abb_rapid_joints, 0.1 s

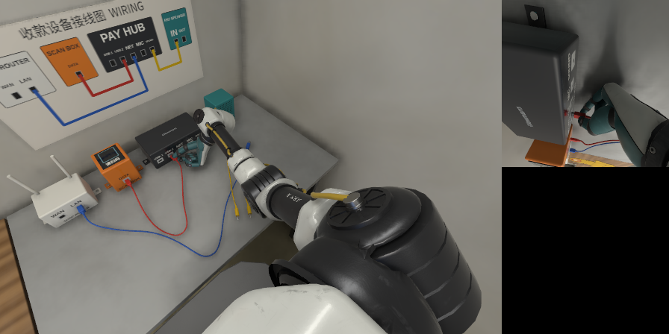R joints 37 15 59 53 -82 113, 615 -217 36, 48 86 -17, -15 -11 -98, 0, tips 14 37 124, 16 55 125, 7 45 63, -10 43 56, -22 41 51. Torso joints 387. Base. Head -43 52. Camera 54 -55 662, 44 -42 -79, -68 -74 1
MoveAbsJ [36.8,15.2,58.6,53.4,-82.0,112.8], vmax, fine, tool0;
g_MoveTo 0.0;
Set_thumb [14.2,36.8,123.8];
Set_index [16.4,54.7,125.4];
Set_middle [6.6,45.4,63.2];
Set_ring [-10.2,42.8,56.4];
Set_little [-22.1,41.5,51.3];
Set_torso [386.8];
Set_base [0.0,0.0,0.0];
Set_head [-42.7,51.6];

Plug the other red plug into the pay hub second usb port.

MoveAbsJ [39.0,15.7,53.5,57.1,-81.8,111.7], vmax, fine, tool0;
Set_thumb [19.1,57.4,115.8];
Set_index [20.1,32.9,115.4];
Set_middle [6.6,45.4,63.1];
Set_ring [-10.3,42.9,56.8];
Set_little [-21.8,41.5,51.2];
